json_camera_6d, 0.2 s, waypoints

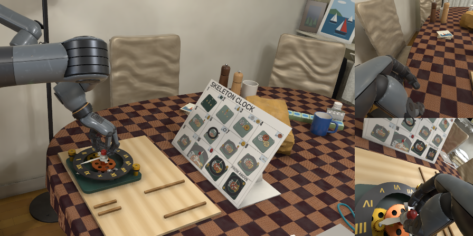R -242 101 1185, -9 89 44, 99 14 -7, 24, tips 17 27 124, 25 68 125, 6 68 124, -13 40 64. L -426 -119 1402, 36 92 14, -38 28 -88, 13, tips 16 -26 123, 25 -67 125, 6 -43 74, -13 -40 67. Base. Camera 736, 11 -89 -44
{"right": {"position": [-0.242, 0.101, 1.185], "rotation": [0.119, -0.427, 0.896, 0.988, 0.136, -0.067], "gripper": 0.024, "thumb": [0.017, 0.027, 0.124], "index": [0.025, 0.068, 0.125], "middle": [0.006, 0.068, 0.124], "ring": [-0.013, 0.040, 0.064]}, "left": {"position": [-0.426, -0.119, 1.402], "rotation": [0.852, -0.264, -0.452, -0.382, 0.277, -0.882], "gripper": 0.013, "thumb": [0.016, -0.026, 0.123], "index": [0.025, -0.067, 0.125], "middle": [0.006, -0.043, 0.074], "ring": [-0.013, -0.040, 0.067]}, "base": [0.000, 0.000, 0.000]}

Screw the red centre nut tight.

{"right": {"position": [-0.242, 0.102, 1.183], "rotation": [-0.345, -0.442, 0.828, 0.934, -0.073, 0.350], "gripper": 0.024, "thumb": [0.017, 0.027, 0.123], "index": [0.025, 0.067, 0.125], "middle": [0.006, 0.067, 0.124], "ring": [-0.013, 0.041, 0.066]}, "left": {"position": [-0.426, -0.119, 1.401], "rotation": [0.852, -0.263, -0.452, -0.382, 0.278, -0.881], "gripper": 0.014, "thumb": [0.016, -0.026, 0.123], "index": [0.025, -0.067, 0.125], "middle": [0.006, -0.043, 0.075], "ring": [-0.013, -0.040, 0.067]}, "base": [0.000, 0.000, 0.000]}
